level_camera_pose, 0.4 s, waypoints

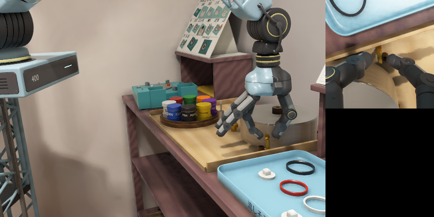R 257 324 900, 0 100 1, -100 0 8, 21, tips 0 -23 176, 30 125 156, 0 21 178, -30 125 157. Camera 402, -2 26 97, 100 7 0
R564581475500600501400500508021t500500500i500500500m500500500r500500500

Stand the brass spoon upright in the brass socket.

R564582475500600501400500508007t500508500m500493500
